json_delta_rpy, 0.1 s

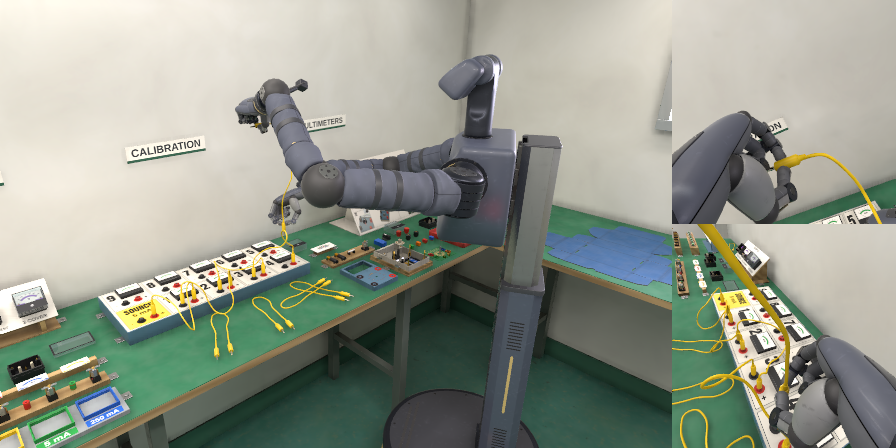R 619 32 188, -10 49 -87, 96 27 3, 1, tips 19 35 106, 19 57 109, 7 45 63, -10 43 56, -22 42 51. L 654 97 512, 26 -44 -86, -82 38 -44, 0, tips 18 -37 105, 19 -57 107, 7 -45 63, -10 -43 56, -22 -41 51. Base. Camera -9 1333 776, 30 -88 -37, -95 -32 0

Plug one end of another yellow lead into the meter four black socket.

{"right": {"position": {"x": 0.5, "y": 0.3, "z": -15.5}, "grip": 0.00}, "left": {"position": {"x": 0.2, "y": 0.4, "z": -17.3}, "rotation": {"roll": 0.2, "pitch": 1.8, "yaw": -0.7}}}
